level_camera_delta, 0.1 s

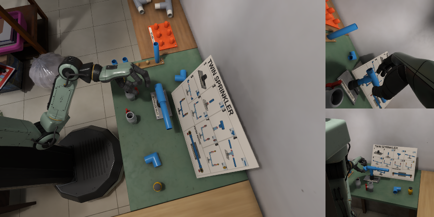R -110 650 338, 58 74 -34, 80 -44 41, 43, tips 19 25 148, 30 87 150, 8 87 150, -14 48 79. Base. Camera 821, -2 94 35, 100 2 0

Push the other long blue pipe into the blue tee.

R477504544483495498499t500500500i500500499m500501499r500500500 B500500500
